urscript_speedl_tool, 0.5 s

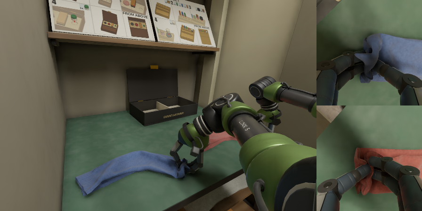R 468 337 603, -17 99 2, -98 -17 14, 0, tips 0 -6 141, 12 7 144, -12 7 144. L 97 338 401, -17 98 5, -95 -17 25, 4, tips 0 9 142, 12 -12 144, -12 -12 145. Base. Camera 355, 1 31 95, 100 -4 0

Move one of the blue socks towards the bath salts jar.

speedl(in_tool([0.000, 0.000, -0.001, 0.00, 0.00, 0.00]), a=5) # right
rq_move(255) # right
set_thumb([0.000, 0.003, -0.001]) # right
set_index([0.000, 0.000, 0.000]) # right
set_middle([0.000, -0.003, -0.001]) # right
speedl(in_tool([0.001, 0.005, -0.002, 0.00, 0.00, 0.00]), a=5) # left
rq_move(232) # left
set_thumb([0.000, 0.020, 0.010]) # left
set_index([0.000, 0.001, 0.006]) # left
set_middle([0.000, -0.016, 0.006]) # left
set_base([0.000, 0.000, 0.000])
